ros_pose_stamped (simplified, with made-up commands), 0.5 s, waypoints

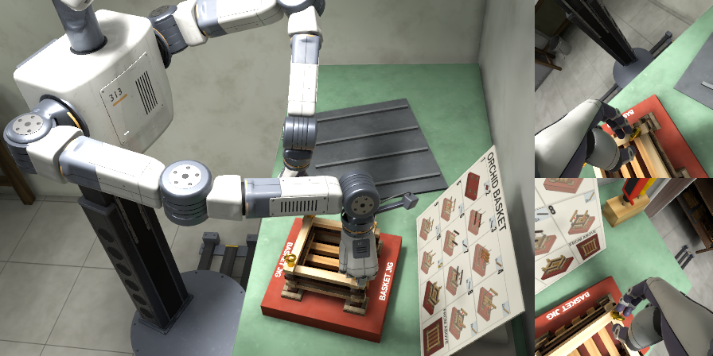R 677 -18 202, -32 35 -88, 49 -74 -47, 18, tips 15 30 124, 24 63 125, 6 64 126, -10 40 66, -21 39 60. L 491 97 201, 47 8 -88, 84 28 47, 18, tips 15 -30 125, 24 -63 125, 6 -63 125, -10 -40 66, -22 -39 59. Base. Camera 968 -679 1198, -43 57 -70, 86 49 -12
right_pose: {position: {x: 0.6771, y: -0.0184, z: 0.2019}, orientation: {x: -0.926, y: -0.287, z: 0.103, w: 0.221}}
right_gripper: {position: 0.0179}
right_thumb: {thumb_x: 0.0151, thumb_y: 0.0303, thumb_z: 0.1243}
right_index: {index_x: 0.0236, index_y: 0.0628, index_z: 0.1252}
right_middle: {middle_x: 0.0063, middle_y: 0.0636, middle_z: 0.1256}
right_ring: {ring_x: -0.0098, ring_y: 0.0401, ring_z: 0.0661}
right_little: {little_x: -0.0214, little_y: 0.0389, little_z: 0.0596}
left_pose: {position: {x: 0.4909, y: 0.0967, z: 0.2008}, orientation: {x: 0.574, y: 0.782, z: 0.174, w: 0.170}}
left_gripper: {position: 0.0178}
left_thumb: {thumb_x: 0.0153, thumb_y: -0.0301, thumb_z: 0.1246}
left_index: {index_x: 0.0237, index_y: -0.0629, index_z: 0.1249}
left_middle: {middle_x: 0.0063, middle_y: -0.0629, middle_z: 0.1255}
left_ring: {ring_x: -0.0098, ring_y: -0.0402, ring_z: 0.0658}
left_little: {little_x: -0.0215, little_y: -0.0394, little_z: 0.0593}
base: {forward: 0.0000, left: 0.0000, turn_left: 0.000}

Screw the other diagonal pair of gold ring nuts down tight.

right_pose: {position: {x: 0.6761, y: -0.0172, z: 0.1753}, orientation: {x: -0.893, y: -0.381, z: 0.124, w: 0.206}}
right_gripper: {position: 0.0180}
right_thumb: {thumb_x: 0.0144, thumb_y: 0.0300, thumb_z: 0.1243}
right_index: {index_x: 0.0236, index_y: 0.0621, index_z: 0.1252}
right_ring: {ring_x: -0.0098, ring_y: 0.0401, ring_z: 0.0663}
right_little: {little_x: -0.0209, little_y: 0.0388, little_z: 0.0589}
left_pose: {position: {x: 0.4911, y: 0.0969, z: 0.1750}, orientation: {x: 0.494, y: 0.834, z: 0.191, w: 0.155}}
left_gripper: {position: 0.0172}
left_thumb: {thumb_x: 0.0154, thumb_y: -0.0302, thumb_z: 0.1246}
left_index: {index_x: 0.0237, index_y: -0.0630, index_z: 0.1249}
left_middle: {middle_x: 0.0062, middle_y: -0.0627, middle_z: 0.1255}
left_ring: {ring_x: -0.0098, ring_y: -0.0402, ring_z: 0.0659}
left_little: {little_x: -0.0213, little_y: -0.0394, little_z: 0.0587}
base: {forward: 0.0000, left: 0.0001, turn_left: 0.000}
